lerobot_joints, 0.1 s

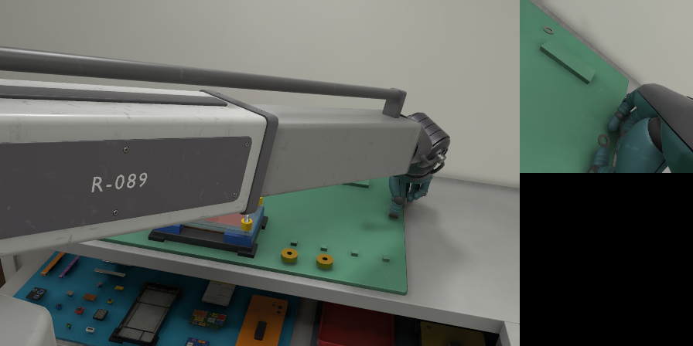R joints 47 75 313 23 -43 -39, 685 -581 5, 0 0 -100, 94 -34 0, 9, tips 18 28 105, 18 67 105, 7 36 86, -8 32 78, -18 32 70. Torso joints 710. Base. Camera -166 -246 536, 88 -7 -47, -5 -100 5
{"j1.pos": 46.6, "j2.pos": 75.0, "j3.pos": 313.2, "j4.pos": 23.1, "j5.pos": -43.4, "j6.pos": -39.0, "grip.pos": 10, "thumb_x.pos": 17.6, "thumb_y.pos": 27.5, "thumb_z.pos": 104.5, "index_x.pos": 17.7, "index_y.pos": 67.0, "index_z.pos": 104.7, "middle_x.pos": 6.7, "middle_y.pos": 36.1, "middle_z.pos": 86.1, "ring_x.pos": -8.2, "ring_y.pos": 31.6, "ring_z.pos": 77.7, "little_x.pos": -18.0, "little_y.pos": 31.8, "little_z.pos": 69.9, "t1.pos": 710.2, "forward.pos": 0.0, "left.pos": 0.0, "turn_left.pos": 0.0}

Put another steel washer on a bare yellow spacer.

{"j1.pos": 46.6, "j2.pos": 75.0, "j3.pos": 313.5, "j4.pos": 23.0, "j5.pos": -43.5, "j6.pos": -38.9, "grip.pos": 8, "thumb_x.pos": 17.6, "thumb_y.pos": 29.6, "thumb_z.pos": 104.0, "index_x.pos": 17.7, "index_y.pos": 65.6, "index_z.pos": 105.4, "middle_x.pos": 6.3, "middle_y.pos": 36.2, "middle_z.pos": 85.9, "ring_x.pos": -8.3, "ring_y.pos": 31.0, "ring_z.pos": 76.5, "little_x.pos": -17.8, "little_y.pos": 32.1, "little_z.pos": 70.5, "t1.pos": 710.0, "forward.pos": 0.0, "left.pos": 0.0, "turn_left.pos": 0.0}
